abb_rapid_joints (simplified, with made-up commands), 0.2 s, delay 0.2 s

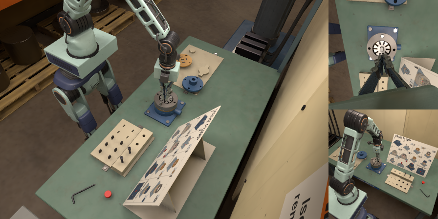R joints 8 28 13 114 -10 39 -96, 472 23 122, 0 0 -100, 95 30 0, 3. Torso joints 439. Base. Camera 809 -616 924, -29 55 -78, 86 51 4
MoveAbsJ [7.8,28.0,13.0,113.5,-9.6,39.5,-96.1], v10, fine, tool0;
g_MoveTo 2.8;
Set_torso [439.3];
Set_base [0.0,0.0,0.0];

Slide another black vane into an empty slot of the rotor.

MoveAbsJ [7.6,28.8,12.8,114.0,-10.0,38.3,-95.7], v20, fine, tool0;
g_MoveTo 0.2;
Set_base [-0.2,0.0,0.0];
